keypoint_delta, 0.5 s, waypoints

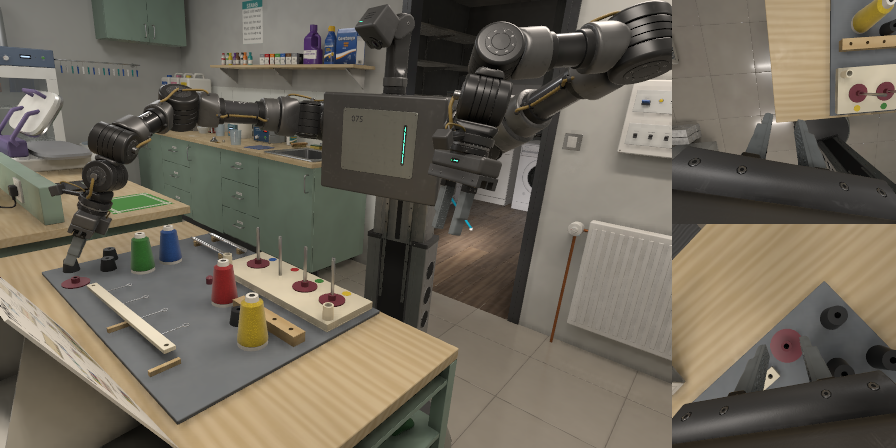R -598 398 927, -41 91 -12, -29 0 96, 42. L 198 210 687, -18 98 -10, -49 0 87, 30. Base. Camera 476, 1 30 95, 100 -4 0

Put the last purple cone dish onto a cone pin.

R500550498500500501500499501 L499500500501500500501500500 B500500499
